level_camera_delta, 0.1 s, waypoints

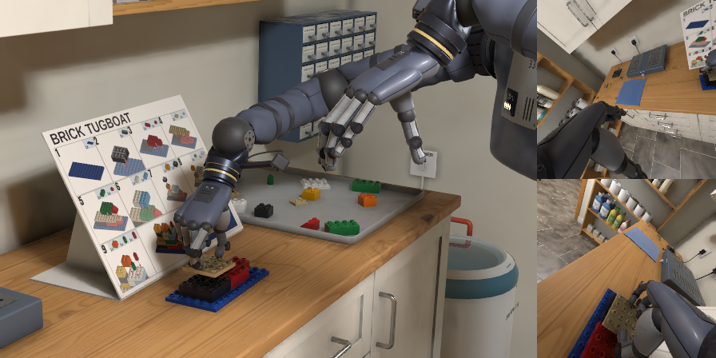R -88 538 1397, 0 100 0, -46 0 -89, 30, tips 16 16 108, 16 78 108, 7 45 63, -10 43 56, -22 42 51. L 132 261 1056, 0 100 0, 98 0 20, 96, tips 15 12 123, 21 -106 124, 4 -106 125, -13 -107 122, -28 -104 102. Camera 589, 1 27 96, 100 -2 0

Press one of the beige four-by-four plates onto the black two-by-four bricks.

R494506488500496501484t501511497i501489497m500499501r500500500l500500500 L501500501
